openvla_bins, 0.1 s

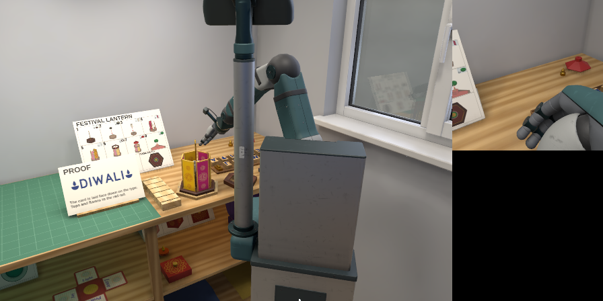R -100 -37 1531, -66 67 35, 24 -25 94, 24, tips 15 27 124, 21 66 125, 4 66 126. Base. Camera 729, -1 -93 -37

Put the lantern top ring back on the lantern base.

134 131 129 129 127 121 86 128 123 128 128 134 128 128 134 128 128 128 128
